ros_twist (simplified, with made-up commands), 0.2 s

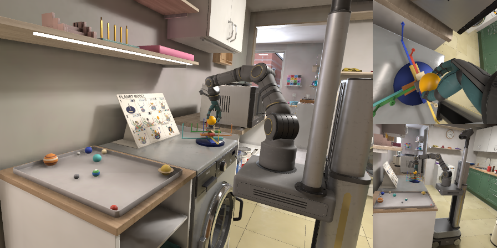R 456 -289 143, 18 33 -93, -44 -81 -38, 47, tips 13 9 104, 19 68 105, 3 68 105. Base. Camera -16 919 348, 46 -87 -18, -88 -47 5

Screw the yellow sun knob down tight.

twist: {linear: {x: -0.005, y: 0.004, z: -0.001}, angular: {x: -0.02, y: -0.01, z: -2.14}}
gripper: {position: 0.032}
thumb: {thumb_x: 0.000, thumb_y: -0.035, thumb_z: 0.008}
index: {index_x: 0.000, index_y: 0.024, index_z: 0.004}
middle: {middle_x: 0.001, middle_y: 0.014, middle_z: 0.003}
cmd_vel: {linear: {x: 0.000, y: 0.000}, angular: {z: 0.00}}
